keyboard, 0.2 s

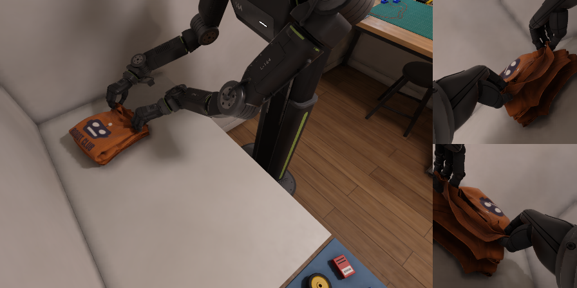R -406 678 708, -34 83 -45, -49 -56 -67, 1, tips 14 34 103, 13 50 106, 3 47 105, -11 42 103, -24 43 92. L -298 678 610, -52 83 -21, 77 56 31, 2, tips 15 -34 103, 19 -48 106, 3 -49 107, -11 -41 102, -24 -42 92. Base. Camera 738, -1 79 61, 100 1 0

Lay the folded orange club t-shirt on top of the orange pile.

R> d1 r5 w3 i3 l2 z15 thumb -2 -21 5 index 1 15 4 middle -1 8 2 ring 0 8 0 little 1 10 0 L> d2 r5 w3 i1 q1 l3 z16 thumb -2 22 6 index 1 -16 3 middle 0 -12 2 ring -1 -10 -1 little 1 -10 -1
